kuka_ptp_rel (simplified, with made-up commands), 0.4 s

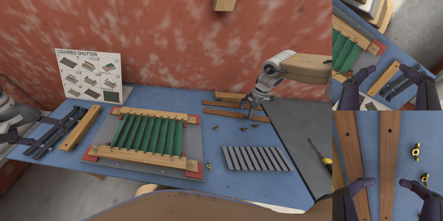R joints 99 42 -126 55 -67 22 -57, 456 -489 28, 0 0 -100, -95 30 0, 48, tips 0 -33 130, 0 32 130. L joints 144 54 -130 126 -77 26 90, 307 361 188, 0 0 -100, -43 90 0, 53, tips 0 35 146, 0 -35 146. Torso joints 513. Base. Camera 98 -8 529, 64 -7 -76, -10 -99 0

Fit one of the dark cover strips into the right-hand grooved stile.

R: PTP_REL {A1 -3.49, A2 -2.92, A3 1.41, A4 -1.03, A5 2.04, A6 -1.11, A7 2.87}
R: GRIP(46.5)
R: SET_thumb({thumb_x 0.0, thumb_y 2.5, thumb_z 0.0})
R: SET_index({index_x 0.0, index_y -3.1, index_z 0.7})
L: PTP_REL {A1 0.04, A2 0.03, A3 0.01, A4 0.07, A5 -0.01, A6 0.00, A7 0.04}
L: GRIP(53.6)
SET_base({forward -0.2, left 0.3, turn_left -0.04})
